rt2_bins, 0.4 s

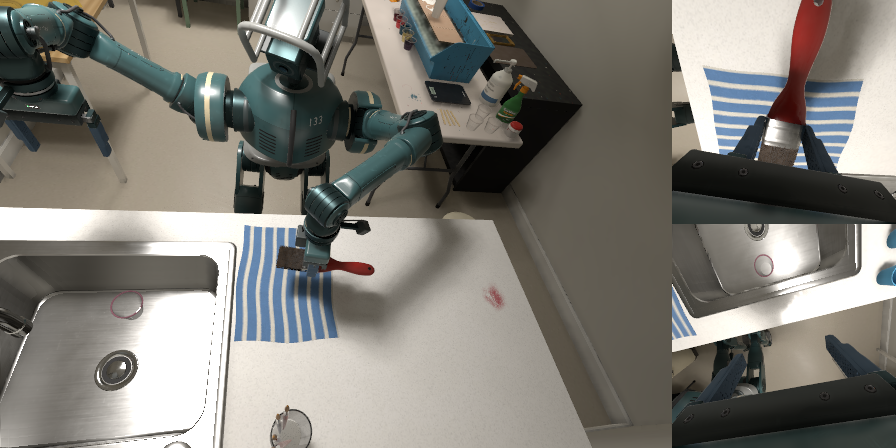R 344 -424 242, 0 0 -100, 0 -100 0, 110. L 502 49 99, -1 2 -100, 99 -15 -1, 50. Base. Camera 849 -53 757, -55 20 -81, 8 98 19

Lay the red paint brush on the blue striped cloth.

0 128 128 128 128 128 128 0 104 72 127 127 127 135 162 128 128 128
